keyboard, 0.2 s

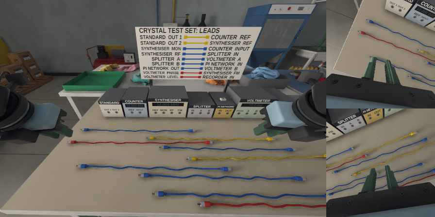R 287 245 220, 6 90 42, 99 0 -15, 24. L -285 248 216, -6 91 42, 99 0 14, 24. Base. Head 0 37. Camera 444, 0 60 80, 100 0 0

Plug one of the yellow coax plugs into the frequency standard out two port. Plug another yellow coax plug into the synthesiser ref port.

R> d8 f5 w5 e3 L> d9 f5 w6 q3
